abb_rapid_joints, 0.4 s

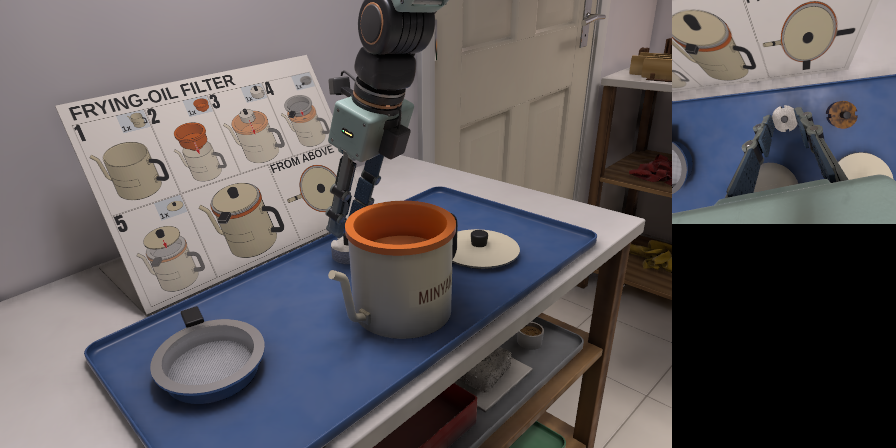R joints -8 28 -14 111 20 23 160, 575 -32 893, 33 0 -94, -2 -100 0, 38. Torso joints 317. Camera 117 508 1221, 60 -67 -43, -77 -64 -8
MoveAbsJ [-7.8,27.9,-14.4,111.3,20.0,23.2,160.3], vmax, fine, tool0;
g_MoveTo 38.2;
Set_torso [317.2];

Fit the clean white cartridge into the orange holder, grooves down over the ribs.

MoveAbsJ [-10.0,30.2,-16.4,111.9,23.7,21.0,159.5], vmax, fine, tool0;
g_MoveTo 34.0;
Set_torso [316.3];
